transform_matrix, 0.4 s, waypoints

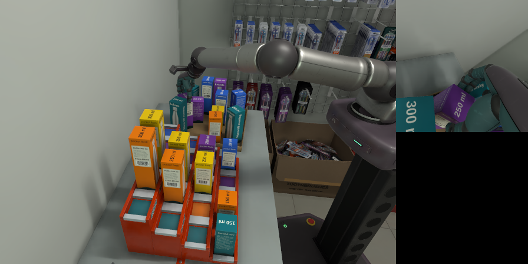R 589 -433 165, 0 0 -100, 30 -96 0, 60, tips 15 8 125, 24 82 125, 6 83 126, -10 41 66, -22 39 60. Base. Camera 731 596 721, -16 -80 -59, -98 18 1
matrix: 0.955 0.297 -0.001 0.589 0.297 -0.955 0.002 -0.433 0.000 -0.003 -1.000 0.165; gripper: 0.060; thumb: 0.015 0.008 0.125; index: 0.024 0.082 0.125; middle: 0.006 0.083 0.126; ring: -0.010 0.041 0.066; little: -0.022 0.039 0.060
base: 0.000 0.000 0.000

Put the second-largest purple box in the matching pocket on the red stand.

matrix: 0.955 0.297 0.000 0.589 0.297 -0.955 0.002 -0.432 0.001 -0.002 -1.000 0.156; gripper: 0.045; thumb: 0.015 0.014 0.125; index: 0.024 0.074 0.125; middle: 0.006 0.072 0.126; little: -0.021 0.039 0.059
